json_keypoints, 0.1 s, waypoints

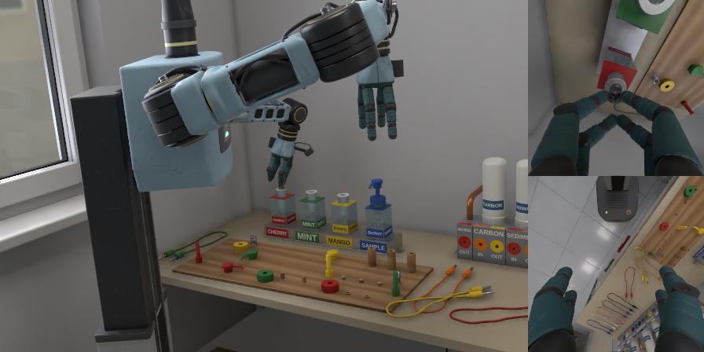R 411 -17 1257, 0 0 -100, 0 100 0, 112, tips 19 -66 131, 19 66 131, -19 66 131, -19 -66 131. L 200 728 984, -30 9 -95, -28 -96 0, 13, tips 19 13 131, 19 -16 131, -19 -4 128, -19 8 129. Base. Camera 234 -1265 1482, -4 97 -24, 100 2 -8
{"right": {"points": [411.4, -17.1, 1376.6, 411.1, -83.2, 1256.7, 411.2, 48.5, 1256.4], "thumb": [18.6, -65.8, 131.2], "index": [18.6, 65.7, 131.2], "middle": [-18.6, 65.7, 131.2], "ring": [-18.6, -65.7, 131.2]}, "left": {"points": [235.8, 717.4, 1098.4, 195.5, 711.8, 984.3, 204.9, 743.9, 984.3], "thumb": [18.5, 13.5, 131.0], "index": [18.6, -16.1, 131.2], "middle": [-18.6, -4.2, 128.4], "ring": [-18.6, 7.9, 128.8]}, "base": [0.0, 0.0, 0.000]}

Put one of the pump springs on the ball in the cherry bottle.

{"right": {"points": [411.3, -17.9, 1376.5, 411.2, -83.8, 1256.6, 411.2, 47.9, 1256.5]}, "left": {"points": [209.4, 724.8, 1094.6, 193.2, 718.6, 975.4, 199.1, 738.5, 975.3], "thumb": [18.5, 5.1, 127.9], "index": [18.6, -1.4, 125.3], "middle": [-18.6, 1.9, 125.9], "ring": [-18.6, 2.6, 126.6]}, "base": [0.0, -0.2, 0.000]}
